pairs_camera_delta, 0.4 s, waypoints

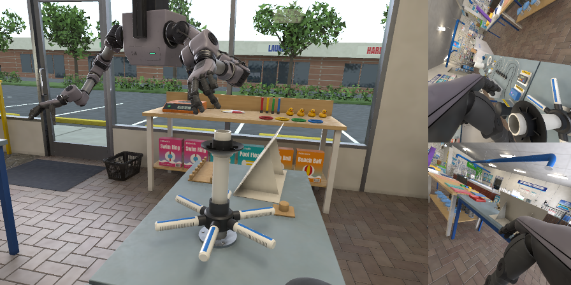R -944 -122 1493, -21 97 -10, -93 -23 -30, 96, tips 15 -12 123, 26 105 124, 5 106 125, -16 106 122, -40 102 103. L -16 -101 773, 37 93 2, 45 -20 87, 96, tips 15 12 123, 26 -105 124, 5 -106 126, -11 -40 66, -27 -38 60. Base. Camera 497, 4 -97 -25

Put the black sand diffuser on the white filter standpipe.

done
